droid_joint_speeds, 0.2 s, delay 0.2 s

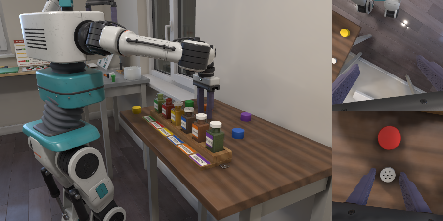R joints 66 69 -74 101 -99 85 -127, 433 -386 19, 0 0 -100, 37 93 0, 54. L joints 130 38 -85 109 -49 106 -84, 315 140 359, 0 0 -100, -30 95 0, 128. Torso joints 389. Base. Camera -468 -1007 412, 69 65 -33, 68 -73 -2

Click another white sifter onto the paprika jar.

[-0.01, -0.01, -0.01, -0.02, -0.01, -0.02, -0.01, 0.82, 0.00, -0.01, 0.00, -0.01, 0.00, 0.00, 0.00, 0.00, 0.000, 0.000, 0.000, 0.00]
